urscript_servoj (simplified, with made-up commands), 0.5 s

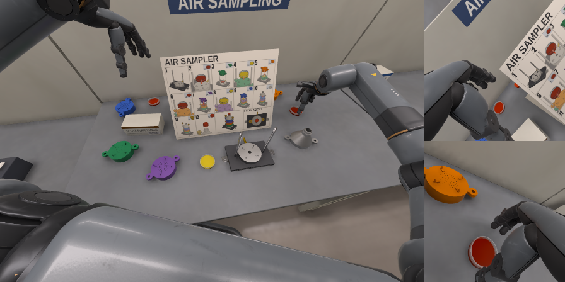R joints 55 53 -39 64 -127 63 -154, 730 -292 47, -1 0 -100, 99 -16 0, 75, tips 17 1 123, 28 93 125, 6 93 124, -13 40 67. L joints 19 93 13 128 86 -85 44, 495 322 296, 0 0 -100, -100 0 0, 96, tips 17 13 122, 29 -106 123, 6 -107 125, -18 -107 121. Torso joints 633. Base. Camera 121 15 497, 57 12 -81, 20 -98 0
right: servoj([0.9557, 0.9247, -0.6771, 1.1118, -2.2129, 1.0944, -2.6831])
right: rq_move(55)
right: set_thumb([0.017, 0.001, 0.123])
right: set_index([0.028, 0.093, 0.125])
right: set_middle([0.006, 0.093, 0.124])
right: set_ring([-0.013, 0.040, 0.067])
left: servoj([0.3301, 1.6192, 0.2214, 2.2315, 1.5053, -1.4868, 0.7649])
left: rq_move(0)
left: set_thumb([0.017, 0.013, 0.122])
left: set_index([0.029, -0.106, 0.123])
left: set_middle([0.006, -0.107, 0.125])
left: set_ring([-0.018, -0.107, 0.121])
set_torso([0.633])
set_base([0.000, 0.000, 0.0000])

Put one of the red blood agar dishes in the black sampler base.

right: servoj([0.9438, 0.9135, -0.6867, 1.1023, -2.2217, 1.0710, -2.6772])
right: set_middle([0.006, 0.094, 0.124])
right: set_ring([-0.013, 0.041, 0.067])
